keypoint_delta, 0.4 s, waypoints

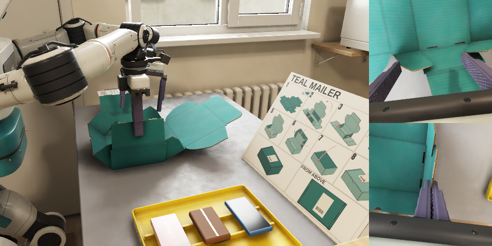R -128 372 820, 0 100 0, 32 0 -95, 2. L -159 411 1118, -13 96 -26, -93 -21 -31, 128. Base. Camera 500, 0 39 92, 100 0 0

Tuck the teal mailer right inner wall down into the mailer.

R500500500502500496499500504 L470483473493502513499500493 B500500500
